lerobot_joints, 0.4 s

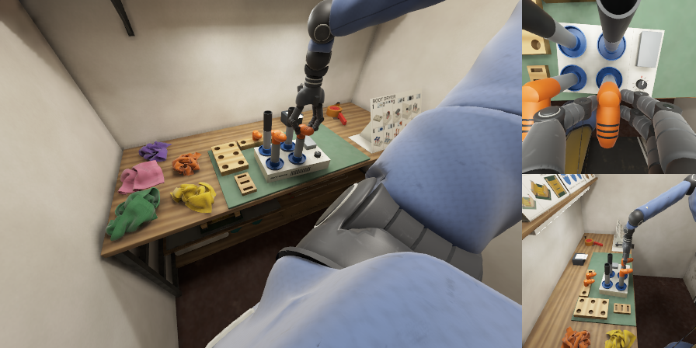R joints 14 128 -24 123 -63 26 -126, 441 -672 246, 2 0 -100, -46 -89 0, 29, tips 0 -27 176, 15 26 178, -15 24 177. Torso joints 610. Base. Head -46 44. Camera 109 -67 629, 50 -51 -70, -72 -70 0
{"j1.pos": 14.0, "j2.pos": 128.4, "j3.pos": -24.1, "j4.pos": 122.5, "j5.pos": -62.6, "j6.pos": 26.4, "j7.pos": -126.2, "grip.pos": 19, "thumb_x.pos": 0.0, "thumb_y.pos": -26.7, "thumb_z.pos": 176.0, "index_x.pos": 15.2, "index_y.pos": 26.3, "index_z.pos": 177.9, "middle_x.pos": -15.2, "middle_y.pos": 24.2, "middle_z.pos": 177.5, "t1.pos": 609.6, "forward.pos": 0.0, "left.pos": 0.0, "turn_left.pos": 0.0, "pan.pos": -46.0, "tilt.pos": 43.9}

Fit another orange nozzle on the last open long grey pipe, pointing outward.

{"j1.pos": 13.9, "j2.pos": 128.1, "j3.pos": -24.4, "j4.pos": 122.7, "j5.pos": -62.3, "j6.pos": 25.8, "j7.pos": -126.0, "grip.pos": 10, "thumb_x.pos": 0.0, "thumb_y.pos": -21.5, "thumb_z.pos": 174.9, "index_x.pos": 15.2, "index_y.pos": 22.3, "index_z.pos": 176.9, "middle_x.pos": -15.2, "middle_y.pos": 21.1, "middle_z.pos": 176.3, "t1.pos": 609.5, "forward.pos": 0.1, "left.pos": 0.0, "turn_left.pos": 0.0, "pan.pos": -45.9, "tilt.pos": 43.9}
